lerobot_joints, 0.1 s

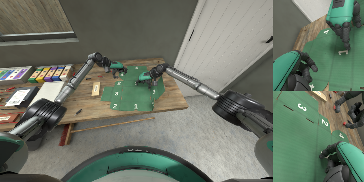R joints 56 27 -67 73 76 -51 -39, 547 -43 16, 9 -3 -100, 33 94 0, 52, tips 15 2 124, 15 95 125, 6 44 72, -10 41 64, -21 40 58. L joints 45 24 -33 71 64 -64 -38, 596 125 70, 6 -8 -100, -58 81 -10, 28, tips 16 -18 114, 16 -78 116, 6 -44 74, -10 -40 65, -21 -40 59. Torso joints 334. Base. Head 1 50. Camera 92 1 534, 62 1 -79, 2 -100 0
{"right_j1.pos": 56.0, "right_j2.pos": 27.5, "right_j3.pos": -66.5, "right_j4.pos": 73.1, "right_j5.pos": 76.2, "right_j6.pos": -51.4, "right_j7.pos": -39.4, "right_grip.pos": 55, "right_thumb_x.pos": 14.8, "right_thumb_y.pos": 1.8, "right_thumb_z.pos": 124.0, "right_index_x.pos": 14.6, "right_index_y.pos": 94.7, "right_index_z.pos": 124.7, "right_middle_x.pos": 6.3, "right_middle_y.pos": 43.6, "right_middle_z.pos": 72.3, "right_ring_x.pos": -9.8, "right_ring_y.pos": 40.9, "right_ring_z.pos": 64.3, "right_little_x.pos": -21.5, "right_little_y.pos": 39.7, "right_little_z.pos": 57.9, "left_j1.pos": 44.8, "left_j2.pos": 24.4, "left_j3.pos": -32.9, "left_j4.pos": 71.4, "left_j5.pos": 64.1, "left_j6.pos": -64.5, "left_j7.pos": -38.1, "left_grip.pos": 29, "left_thumb_x.pos": 15.9, "left_thumb_y.pos": -17.8, "left_thumb_z.pos": 113.7, "left_index_x.pos": 15.5, "left_index_y.pos": -78.4, "left_index_z.pos": 116.2, "left_middle_x.pos": 6.1, "left_middle_y.pos": -43.6, "left_middle_z.pos": 73.8, "left_ring_x.pos": -9.7, "left_ring_y.pos": -40.1, "left_ring_z.pos": 65.3, "left_little_x.pos": -21.4, "left_little_y.pos": -39.5, "left_little_z.pos": 59.0, "t1.pos": 333.6, "forward.pos": 0.0, "left.pos": 0.0, "turn_left.pos": 0.0, "pan.pos": 0.9, "tilt.pos": 49.6}

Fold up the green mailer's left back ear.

{"right_j1.pos": 55.8, "right_j2.pos": 26.3, "right_j3.pos": -67.4, "right_j4.pos": 70.3, "right_j5.pos": 75.9, "right_j6.pos": -51.7, "right_j7.pos": -40.2, "right_grip.pos": 51, "right_thumb_x.pos": 15.6, "right_thumb_y.pos": 3.7, "right_thumb_z.pos": 124.4, "right_index_x.pos": 15.3, "right_index_y.pos": 90.4, "right_index_z.pos": 125.6, "right_middle_x.pos": 6.3, "right_middle_y.pos": 43.7, "right_middle_z.pos": 71.7, "right_ring_x.pos": -9.9, "right_ring_y.pos": 40.9, "right_ring_z.pos": 64.5, "right_little_x.pos": -21.2, "right_little_y.pos": 39.7, "right_little_z.pos": 57.9, "left_j1.pos": 43.8, "left_j2.pos": 26.2, "left_j3.pos": -31.4, "left_j4.pos": 69.5, "left_j5.pos": 66.5, "left_j6.pos": -64.4, "left_j7.pos": -42.1, "left_grip.pos": 26, "left_thumb_x.pos": 15.9, "left_thumb_y.pos": -21.8, "left_thumb_z.pos": 110.7, "left_index_x.pos": 16.5, "left_index_y.pos": -72.4, "left_index_z.pos": 111.2, "left_middle_x.pos": 6.1, "left_middle_y.pos": -43.6, "left_middle_z.pos": 73.4, "left_ring_x.pos": -9.7, "left_ring_y.pos": -40.1, "left_ring_z.pos": 64.3, "left_little_x.pos": -21.4, "left_little_y.pos": -39.5, "left_little_z.pos": 58.0, "t1.pos": 332.9, "forward.pos": 0.0, "left.pos": 0.0, "turn_left.pos": 0.0, "pan.pos": 1.0, "tilt.pos": 49.5}
